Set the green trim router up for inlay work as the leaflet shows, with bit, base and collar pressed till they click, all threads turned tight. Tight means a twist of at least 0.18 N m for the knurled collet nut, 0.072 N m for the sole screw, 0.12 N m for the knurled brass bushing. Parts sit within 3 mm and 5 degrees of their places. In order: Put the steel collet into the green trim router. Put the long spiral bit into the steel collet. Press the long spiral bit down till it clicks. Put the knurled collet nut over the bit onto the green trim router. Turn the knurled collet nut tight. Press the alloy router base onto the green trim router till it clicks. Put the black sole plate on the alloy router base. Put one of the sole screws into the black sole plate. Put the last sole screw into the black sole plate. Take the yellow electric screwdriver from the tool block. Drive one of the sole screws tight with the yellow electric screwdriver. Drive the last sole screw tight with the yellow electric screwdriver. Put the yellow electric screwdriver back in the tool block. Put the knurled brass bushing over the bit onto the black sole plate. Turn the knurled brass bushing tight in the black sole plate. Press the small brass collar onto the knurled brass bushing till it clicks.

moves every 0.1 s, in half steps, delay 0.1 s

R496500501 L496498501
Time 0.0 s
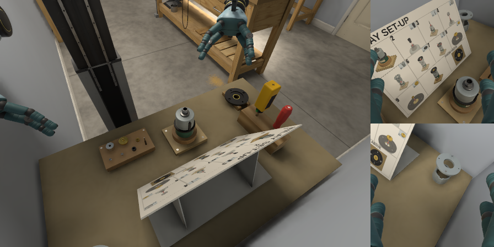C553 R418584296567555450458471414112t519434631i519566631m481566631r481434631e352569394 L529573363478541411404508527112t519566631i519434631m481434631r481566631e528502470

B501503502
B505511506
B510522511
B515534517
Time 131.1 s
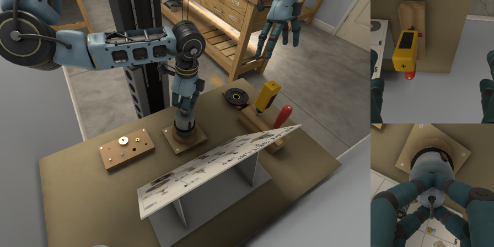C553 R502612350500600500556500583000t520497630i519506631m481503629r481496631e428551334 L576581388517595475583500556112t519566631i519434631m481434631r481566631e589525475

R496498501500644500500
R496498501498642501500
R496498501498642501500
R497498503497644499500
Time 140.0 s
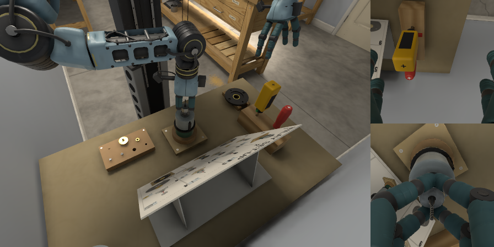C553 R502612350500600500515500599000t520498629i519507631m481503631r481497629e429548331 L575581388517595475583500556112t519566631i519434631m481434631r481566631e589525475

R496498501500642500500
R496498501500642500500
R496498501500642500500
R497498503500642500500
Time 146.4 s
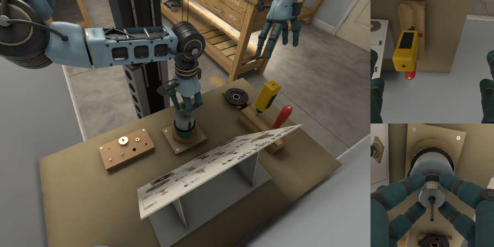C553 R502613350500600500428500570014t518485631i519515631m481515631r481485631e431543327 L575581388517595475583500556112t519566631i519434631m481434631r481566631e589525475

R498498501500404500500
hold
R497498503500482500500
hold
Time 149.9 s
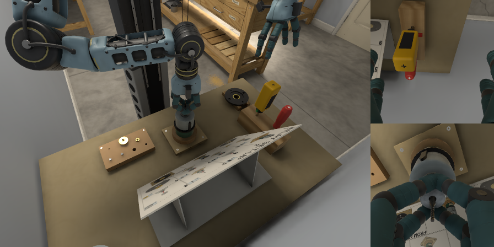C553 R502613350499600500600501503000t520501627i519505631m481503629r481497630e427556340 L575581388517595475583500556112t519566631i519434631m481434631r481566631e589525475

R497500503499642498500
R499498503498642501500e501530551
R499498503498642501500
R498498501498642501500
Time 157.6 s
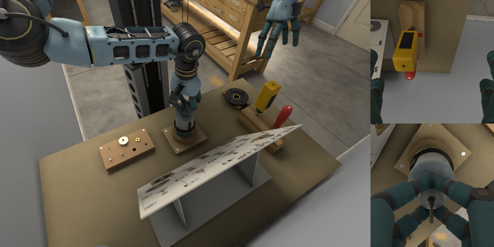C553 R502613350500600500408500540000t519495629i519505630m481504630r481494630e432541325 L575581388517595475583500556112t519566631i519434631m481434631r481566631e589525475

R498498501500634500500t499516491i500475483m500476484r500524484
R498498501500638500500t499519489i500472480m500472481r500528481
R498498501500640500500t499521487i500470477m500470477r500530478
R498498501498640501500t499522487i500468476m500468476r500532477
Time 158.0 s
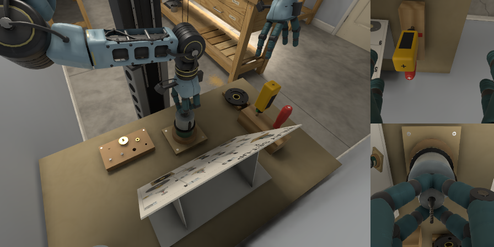C553 R502613351500600500458499591000t519495629i519505630m481504630r481494630e430545328 L575581388517595475583500556112t519566631i519434631m481434631r481566631e589525475

R496498501498640501500
R496498501498640501500
R496498501500640500500
R496498501500640500500
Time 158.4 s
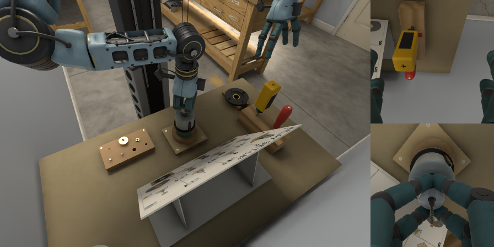C553 R502613350500600500537500593000t519495629i519505630m481504629r481494629e429549332 L575581388517595475583500556112t519566631i519434631m481434631r481566631e589525475

R496498501499638498500
R496498501500638500500
R496498501500640500500
R496498501500640500500
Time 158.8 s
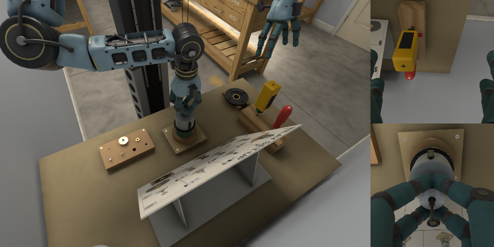C553 R502613350500600500593500538000t519495629i519505630m481504630r481494629e427554338 L575581388517595475583500556112t519566631i519434631m481434631r481566631e589525475

R496498501498640501500
R496498501498640501500
R496498501500640500500e499530547
R496498501500640500500
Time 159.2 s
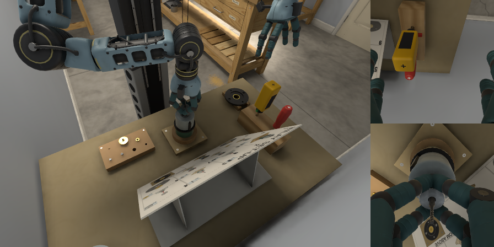C553 R502613350500600500591500459000t519495629i519505630m481504630r481495629e426560345 L576581388517595475583500556112t519566631i519434631m481434631r481566631e589525475

R496498501499638498500
R496498501498638501500
R497498503498640501500
R497498503500640500500
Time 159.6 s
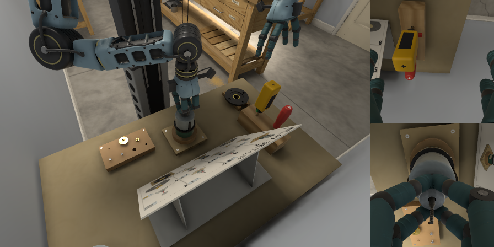C553 R502613350500600500534500406000t519496629i519504630m481504629r481496629e426565354 L576581388517595475583500556112t519566631i519434631m481434631r481566631e589525475

R497496503499640498500
R496496501497640499500
R496496501498636501500t499521487m500466474r500526480e525518576
R498500501500468500500
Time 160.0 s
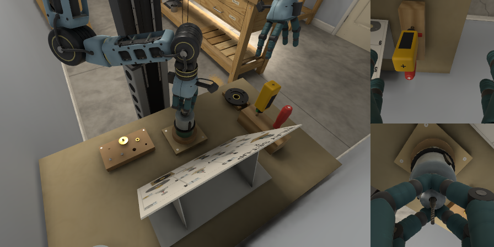C553 R502613351500600501455501411000t519496629i519502629m481507631r481501627e428570367 L576581388517595475583500556112t519566631i519434631m481434631r481566631e589525475

Rm500464473
Rr500523482
Ri500469476
hold
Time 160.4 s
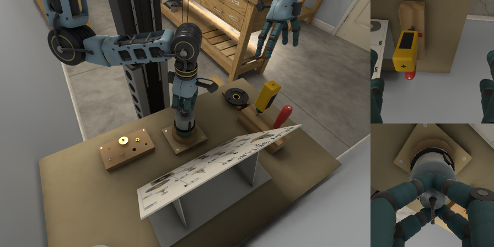C553 R502613350500600500466500406000t519497629i519504630m481508631r481500626e428569365 L575581388517595475583500556112t519566631i519434631m481434631r481566631e589525474

Rt499518489i500470478m500465475r500523484
Rt499505495i500485489m500480486r500508494
Rt499486501i500508499m500504497r500486503
Rt499477503i500520501m500516499r500475505
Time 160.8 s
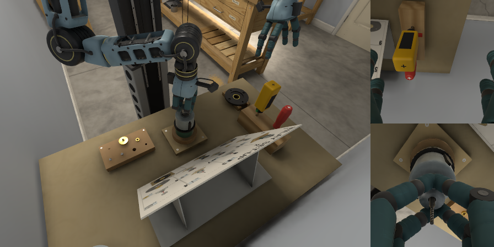C553 R502613350500600500468500405000t520498628i519505630m481508632r481500626e428569365 L575581388517595475583500556112t519566631i519434631m481434631r481566631e589525474

Rt499477504i500524502m500516500r500475505
Rt499481502i500523502r500473505
Rt500494501i500509501r500487502
R498498501t500499500i500501500r500496500
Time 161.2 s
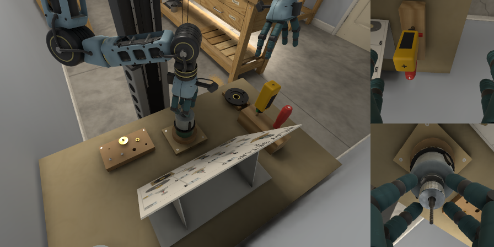C553 R502614350500600501468501405033t519475631i519525631m481522631r481477630e428569365 L575581388517595475583500556112t519566631i519434631m481434631r481566631e589525474

Rt500503500r500502500
Rt500502500
Ri500498500
hold
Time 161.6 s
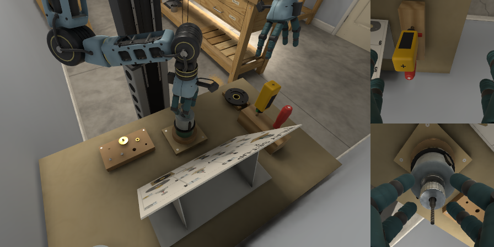C553 R502613350500600501468501405036t518474631i519526631m481525631r481474631e428569365 L575581388517595475583500556112t519566631i519434631m481434631r481566631e589525474

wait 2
R496500501
R491498503
R485498505
R481496507
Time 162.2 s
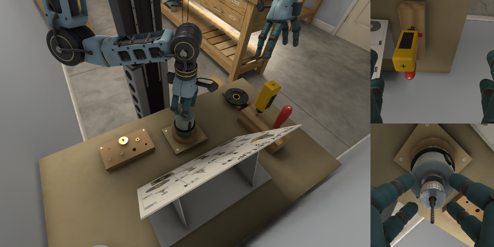C553 R502613351500600501468501405034t518475631i519525631m481525631r481475631e427569365 L575581388517595475583500556112t519566631i519434631m481434631r481566631e589525474

R481496507
R479496507
R483496506
R489498504
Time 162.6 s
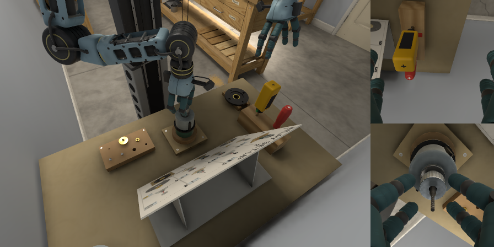C553 R499613352500600501468501405034t518475631i519525631m481525631r481475631e424569366 L575581388517595475583500556112t519566631i519434631m481434631r481566631e589525474

hold
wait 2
Rt500505500i500496500m500495500r500505500
hold
Rt500505500
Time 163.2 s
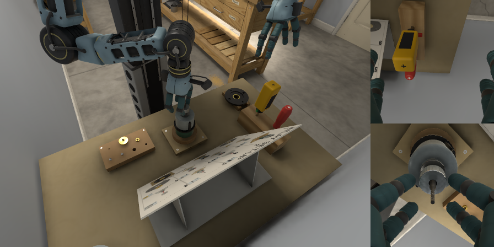C553 R498613352500600501468501405032t518476631i519524631m481524631r481476631e423569366 L575581388517595475583500556112t519566631i519434631m481434631r481566631e589525474

Rt500505500i500496500m500495500r500505500
Rt500505500i500501500m500495500r500504500
Rt500500499r500504500
Rt500499499m500495500r500504500
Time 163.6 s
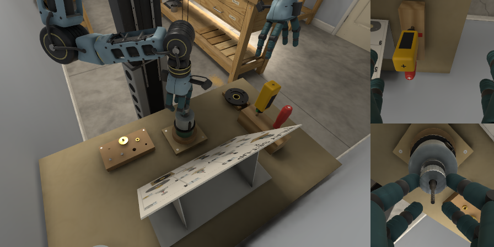C553 R498613352500600501468501405025t518481632i519522631m481518631r481481631e423569366 L575581388517595475583500556112t519566631i519434631m481434631r481566631e589525474

Rm500495500r500504500
Rr500504500
Rm500495500r500504500
Rt500499500m500495500r500504500
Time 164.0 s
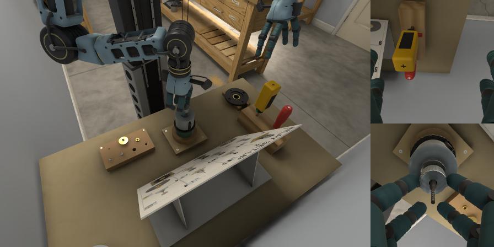C553 R498613352500600501468501405027t518479631i519523631m481513631r481486631e423569366 L575581388517595475583500556112t519566631i519434631m481434631r481566631e589525474

Rr500504500
Rm500495500r500504500
Rm500495500r500504500
Rr500504500
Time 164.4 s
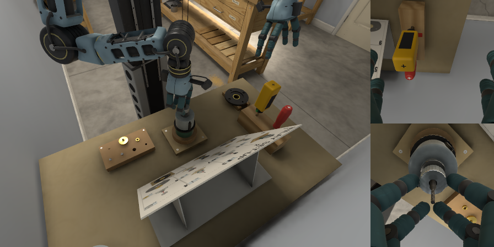C553 R498613352500600501468501405028t518479631i519523631m481508631r481490631e423569366 L575581388517595475583500556112t519566631i519434631m481434631r481566631e589525474

Rt500503499i500495499m500495498r500505498
Rt500516495i500476491m500479487r500522488
Rt500504501i500496501m500498500r500504500
Rt500504499i500491498m500490496r500510496
Rt500516493i500474488m500474484r500525484
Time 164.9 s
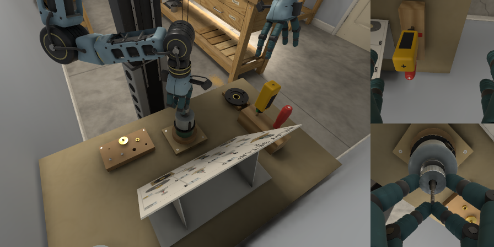C553 R498613352500600501468501405023t518481630i519520630m481505630r481493631e423569366 L575581388517595475583500556112t519566631i519434631m481434631r481566631e589525474

Rt500527486i500459475m500461468r500538469
Rt500527485i500458472m500461465r500539466
Rt500528485i500458472m500460464r500540466
Rm500460465
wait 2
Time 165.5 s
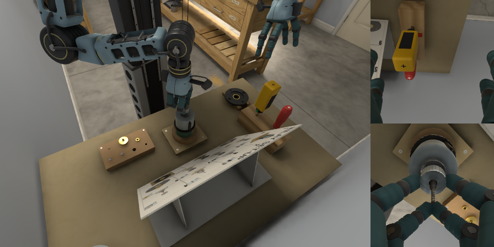C553 R498613352500600500468500405020t518483630i519519630m481504631r481495630e423569366 L575581388517595475583500556112t519566631i519434631m481434631r481566631e589525474

R497498503500516500500
R498498507500530500500
R498498507500530500500
hold
hold
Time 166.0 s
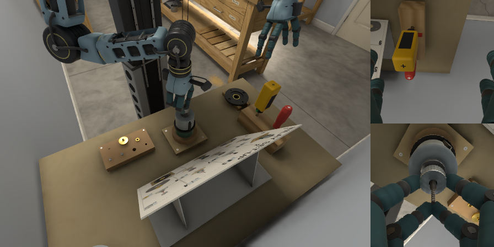C553 R498613353500600500458500409021t518483630i519519631m481504631r481495630e424569368 L576581388517595475583500556112t519566631i519434631m481434631r481566631e589525474

R498498501
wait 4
R500496500
hold
hold
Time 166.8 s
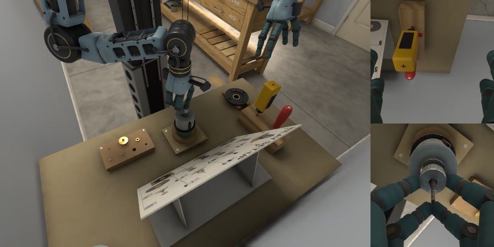C553 R498613353499600500455500411020t518483630i519519630m481504631r481495630e424569369 L575581388517595475583500556112t519566631i519434631m481434631r481566631e589525474

R501496502499518498500
R503496503499532498500
R503496503500532500500
hold
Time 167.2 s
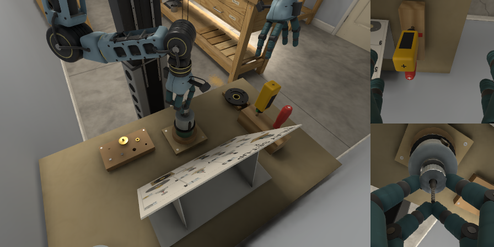C553 R498613353500600500447500415021t517483630i519519631m481504631r481495630e425570370 L575581388517595475583500556112t519566631i519434631m481434631r481566631e589525474

hold
hold
hold
R497498503499508498500
R497498503499516498500i499458472
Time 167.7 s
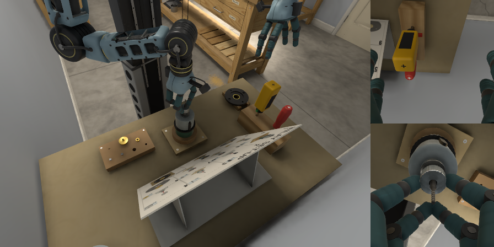C553 R499613353499600501442500418021t517483630i519519631m481504631r481495630e426570372 L575581388517595475583500556112t519566631i519434631m481434631r481566631e589525474

Ri499458472
R499496503500510500500i499458472
Ri499458472
Rt502527486i499458472
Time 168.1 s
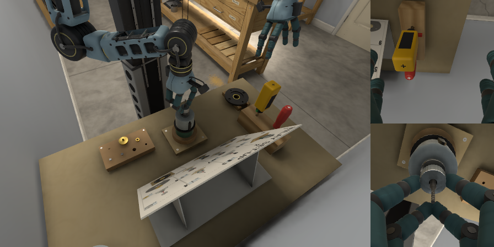C553 R499613354500600501437500422020t517483630i519519631m481504631r481495630e426570373 L576581388517595475583500556112t519566631i519434631m481434631r481566631e589525474

Ri499457472
Ri498457472
Rt501527486i498457472
R498498501t501521490i499466481m500467476r500532477
Rt500507498i499487496m500488494r500512494
Rt500499500i500501500m500501500r500499500
Rt500497500i500503500m500503500r500497500
Rt500495500i500505500m500505500r500495500
Rt500487501i500512500m500522500r500481500
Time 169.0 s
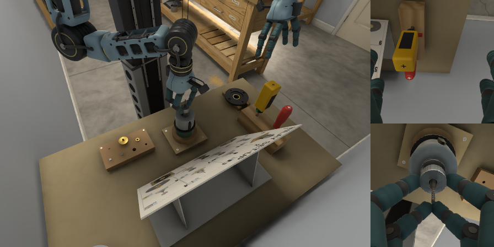C553 R499612354500600501437500422025t518480630i519522631m481506631r481492631e426571373 L575581388517595475583500556112t519566631i519434631m481434631r481566631e589525474

Rr500481500
Rt501495501i500505500
Rt501501500i500498500m500508499
hold
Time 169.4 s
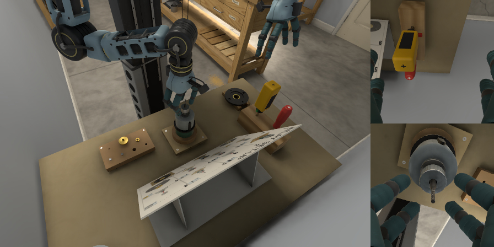C553 R499612354500600501436500423047t518469631i519532631m481525632r481475631e426571373 L575581388517595475583500556112t519566631i519434631m481434631r481566631e589525474

Rt500502500
hold
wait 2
R496494501
R496470501
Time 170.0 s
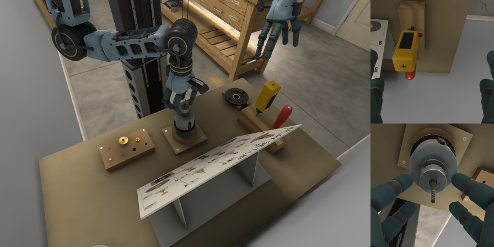C553 R499612354500600501436500423040t519472631i519528631m481528631r481472631e426571373 L575581388517595475583500556112t519566631i519434631m481434631r481566631e589525474

R496440501
R500418500e516500473
R501414502499500498500e505482411
R498438501500500500500e497476401
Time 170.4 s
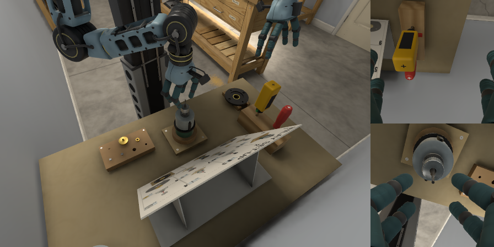C553 R499603354500600500436501423040t519472631i519528631m481528631r481472631e427571372 L575581388517595475583500556112t519566631i519434631m481434631r481566631e589525474

Re495478425
hold
hold
hold
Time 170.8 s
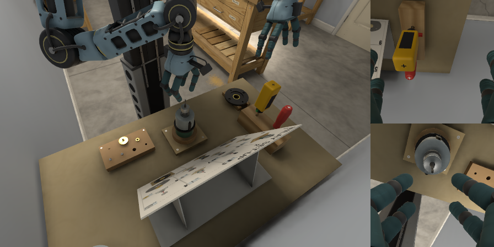C553 R499597353500600500436500423040t519472631i519528631m481528631r481472631e427567360 L575581387517595475583500556112t519566631i519434631m481434631r481566631e589525474

hold
hold
hold
hold
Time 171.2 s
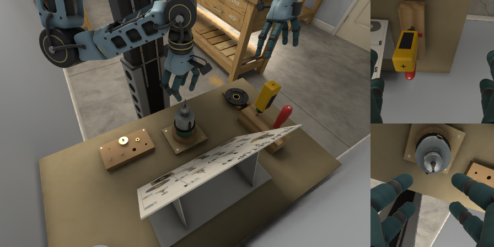C553 R499597354500600501436500423040t519472631i519528631m481528631r481472631e427567360 L575581388517595475583500556112t519566631i519434631m481434631r481566631e589525474

R496500501
hold
hold
R498500501
hold
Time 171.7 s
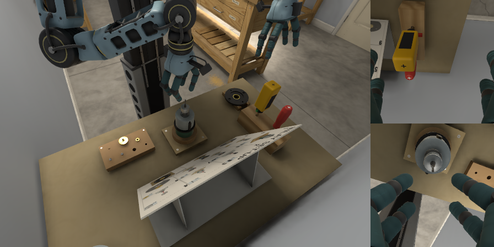C553 R499597354500600501436501423040t519472631i519528631m481528631r481472631e426567360 L575581388517595475583500556112t519566631i519434631m481434631r481566631e589525474

hold
Rt500498501i500502501m500502501r500498501
Rt500489502i500511502m500511502r500489502
Rt500475503i500524503m500525503r500475503
Rt500469500i500533500m500533500r500467500
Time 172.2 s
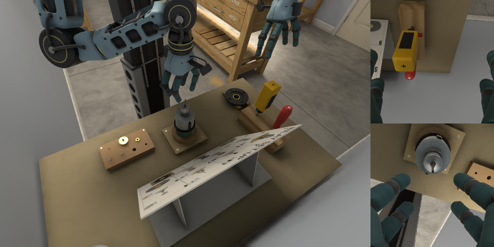C553 R499597354500600501436501423051t519466633i519533633m481533632r481467632e427567360 L575581388517595475583500556112t519566631i519434631m481434631r481566631e589525474

Rt500473497i500529498m500529498r500471498
hold
hold
hold
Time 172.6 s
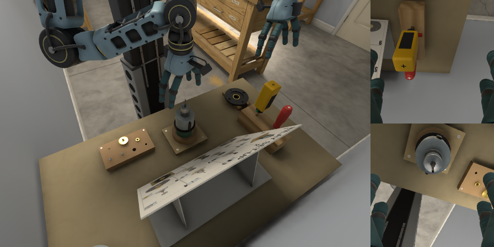C553 R499597354500600501436501423112t519436631i519564632m481564632r481436632e427567360 L575581388517595475583500556112t519566631i519434631m481434631r481566631e589525474

Rt500499500
R491498486500490500500e492490477
R479494459501472502500e477470440
R467490425501450502500e459442402
R455488397501434504500e448414381
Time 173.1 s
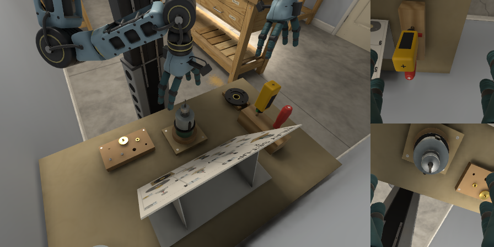C553 R498597352500600501441500419112t519434631i519566632m481566631r481435631e425566356 L575581388517595475583500556112t519566631i519434631m481434631r481566631e589525474

R448486381501422504500e443406393
R443484374501418504500
R442484372501416504500
R445484373499416504500
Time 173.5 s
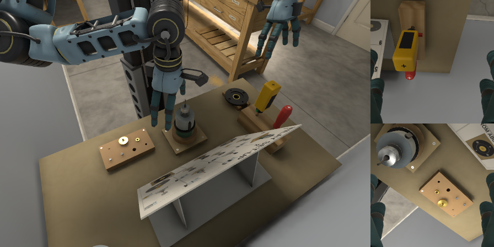C553 R490595333497600501479500402112t519434631i519566632m481566631r481435631e416552339 L575581387517595475583500556112t519566631i519434631m481434631r481566631e589525475

R445486373499416504500
R445488373498416505500
R445488373498416505500
R445490373496414506500
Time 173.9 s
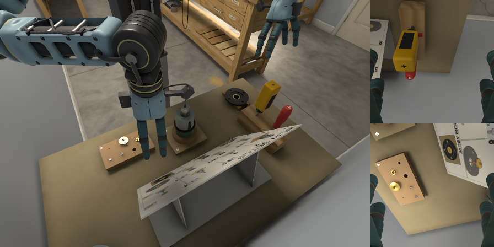C553 R481593311495600499527501404112t519434631i519566632m481566631r481435631e410540332 L575581388517595475583500556112t519566631i519434631m481434631r481566631e589525475

R445490373495414504500
R444492376495414504500
R444492376495416504500
R446494375494416502500
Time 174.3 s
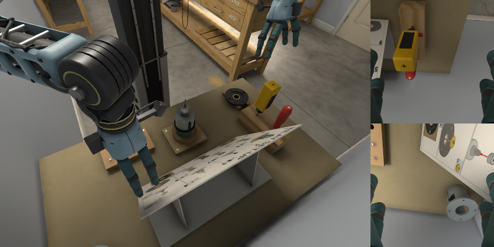C553 R472592290494600495569500428112t519434631i519566632m481566631r481435631e407533328 L575581388517595475583500556112t519566631i519434631m481434631r481566631e589525475

R446498375494414502500
R446502375494414502500
R444508378492416503500
R448514381492418501500
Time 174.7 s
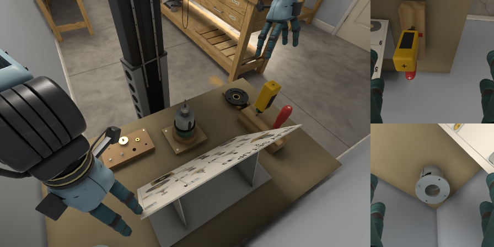C553 R463591268497600491595500469112t519434631i519566632m481566631r481435631e409530326 L575581388517595475583500556112t519566631i519434631m481434631r481566631e589525475

R456524399492426501500
R467532425494440500500
R478530457494460502500
R491520482496478501500
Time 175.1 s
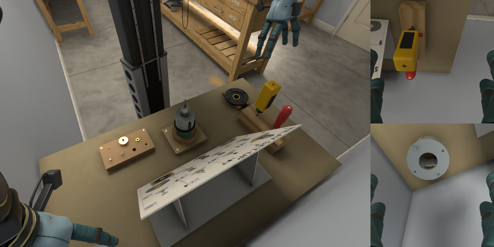C553 R455594249502599488599499512112t519434631i519566632m481566631r481434631e416530323 L575581387517595475583500556112t519566631i519434631m481434631r481566631e589525475

hold
hold
hold
hold
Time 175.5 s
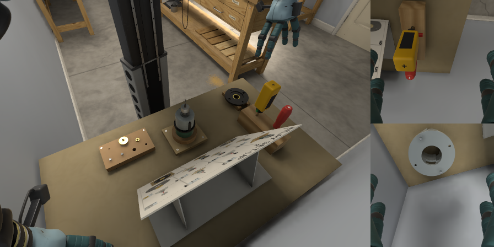C553 R454597247503599487598500522112t519434631i519566632m481566631r481434631e418531322 L575581388517595475583500556112t519566631i519434631m481434631r481566631e589525475

hold
hold
R501496504
R502496506
hold
